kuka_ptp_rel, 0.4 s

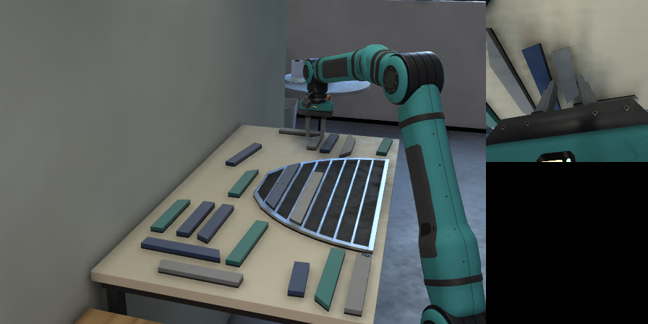R joints 48 25 80 0 75 34, 623 -618 839, 0 0 -100, 99 14 0, 39. Camera 70 1096 1449, 41 -84 -37, -90 -44 -1

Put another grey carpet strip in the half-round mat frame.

PTP_REL {A1 0.00, A2 0.03, A3 0.02, A4 0.00, A5 -0.05, A6 0.00}
